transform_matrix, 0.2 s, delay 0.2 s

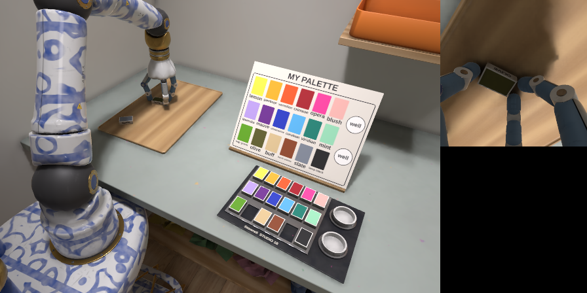R 536 66 23, 1 -1 -100, 14 -99 1, 39, tips 0 -52 147, 13 7 147, -13 8 147. Base. Camera -199 -407 540, 72 26 -64, 37 -93 4
matrix: 0.990 0.141 0.009 0.536 0.141 -0.990 -0.005 0.066 0.009 0.006 -1.000 0.023; gripper: 0.039; thumb: 0.000 -0.052 0.147; index: 0.013 0.007 0.147; middle: -0.013 0.008 0.147
base: 0.000 0.000 0.000

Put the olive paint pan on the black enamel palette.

matrix: 0.990 0.141 0.010 0.536 0.141 -0.990 -0.005 0.066 0.010 0.006 -1.000 0.023; gripper: 0.032; thumb: 0.000 -0.046 0.147; index: 0.011 0.006 0.147; middle: -0.011 0.007 0.147
